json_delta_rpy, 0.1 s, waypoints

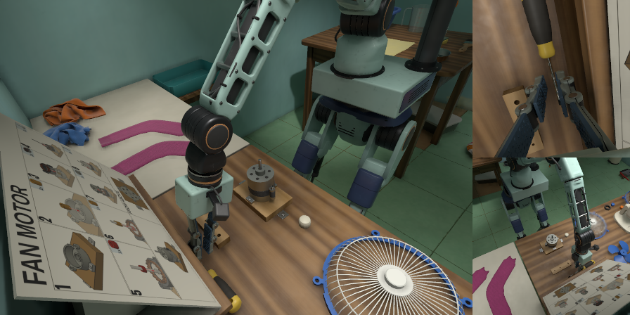R 664 49 826, 24 0 -97, 97 0 24, 17. Base. Camera 789 385 1338, -46 -63 -63, -76 65 -10

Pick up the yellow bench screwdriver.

{"arm": {"position": {"x": 6.1, "y": 10.2, "z": -25.7}, "rotation": {"roll": 0.2, "pitch": -3.7, "yaw": 0.0}}, "base": {"forward": 0.1, "left": -0.5, "turn_left": 0.0}}
